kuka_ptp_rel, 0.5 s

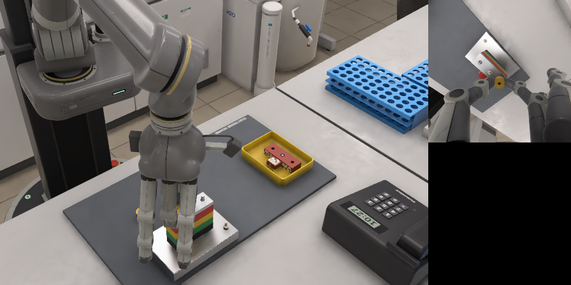R joints 15 36 21 65 -42 97 13, 707 -31 130, 0 0 -100, 78 -62 0, 19, tips 0 -22 175, 30 104 172, 0 19 177, -30 99 175. Torso joints 594. Base. Camera 1232 -297 769, -64 41 -65, 53 85 2

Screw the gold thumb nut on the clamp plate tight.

PTP_REL {A1 1.64, A2 0.36, A3 2.91, A4 0.10, A5 -1.85, A6 0.26, A7 -19.42}
GRIP(24.3)
SET_thumb({thumb_x 0.0, thumb_y -13.8, thumb_z 3.5})
SET_index({index_x 0.0, index_y 3.6, index_z -2.4})
SET_middle({middle_x 0.0, middle_y 17.8, middle_z 5.6})
SET_ring({ring_x 0.0, ring_y 4.1, ring_z -2.5})
